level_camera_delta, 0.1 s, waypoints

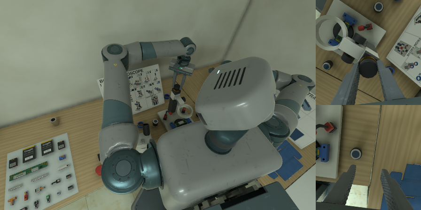R 404 737 665, 0 100 0, 89 0 45, 53. L 167 638 683, 0 100 0, -92 0 39, 37. Base. Camera 909, 6 77 64, 100 -8 0

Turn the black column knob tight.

R499500499 L500500499500574500495 B500500500
